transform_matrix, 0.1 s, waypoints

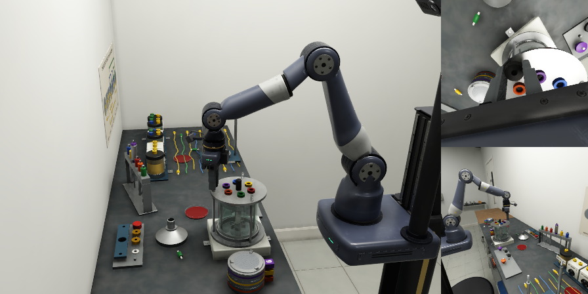R 525 -49 1077, 0 0 -100, -36 -93 0, 26. Base. Camera 674 1135 1713, -13 -91 -39, -99 14 0
matrix: 0.932 -0.363 0.003 0.525 -0.363 -0.932 -0.001 -0.049 0.003 0.000 -1.000 1.077; gripper: 0.026
base: 0.000 0.000 0.000

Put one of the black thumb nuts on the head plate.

matrix: 0.918 -0.396 0.002 0.525 -0.396 -0.918 -0.002 -0.049 0.002 0.001 -1.000 1.069; gripper: 0.020
base: 0.000 0.001 0.000
